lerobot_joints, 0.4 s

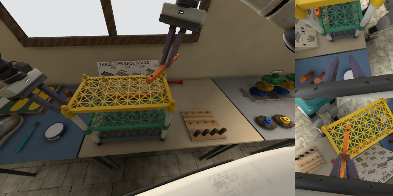R joints 113 40 -88 78 119 -103 -85, 483 -187 396, -9 26 -96, 77 63 10, 15. L joints 72 46 -53 74 86 -105 -76, 529 303 219, -5 -26 -97, -98 20 0, 38. Torso joints 396. Base. Head -15 47. Camera 147 -21 585, 66 -18 -73, -26 -97 0
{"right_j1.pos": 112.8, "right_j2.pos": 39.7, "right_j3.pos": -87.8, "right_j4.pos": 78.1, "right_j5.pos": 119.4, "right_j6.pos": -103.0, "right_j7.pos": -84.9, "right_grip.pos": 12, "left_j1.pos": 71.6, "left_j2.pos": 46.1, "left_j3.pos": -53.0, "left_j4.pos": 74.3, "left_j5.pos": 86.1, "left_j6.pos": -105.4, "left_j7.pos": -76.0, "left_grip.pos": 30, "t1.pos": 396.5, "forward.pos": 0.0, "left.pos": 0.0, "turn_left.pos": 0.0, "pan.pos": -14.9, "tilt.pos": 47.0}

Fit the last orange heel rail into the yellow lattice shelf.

{"right_j1.pos": 114.1, "right_j2.pos": 31.8, "right_j3.pos": -89.6, "right_j4.pos": 74.3, "right_j5.pos": 118.9, "right_j6.pos": -97.9, "right_j7.pos": -65.2, "right_grip.pos": 0, "left_j1.pos": 71.6, "left_j2.pos": 46.1, "left_j3.pos": -53.0, "left_j4.pos": 74.3, "left_j5.pos": 86.1, "left_j6.pos": -105.4, "left_j7.pos": -76.0, "left_grip.pos": 30, "t1.pos": 395.9, "forward.pos": 0.0, "left.pos": 0.0, "turn_left.pos": 0.0, "pan.pos": -14.9, "tilt.pos": 47.0}
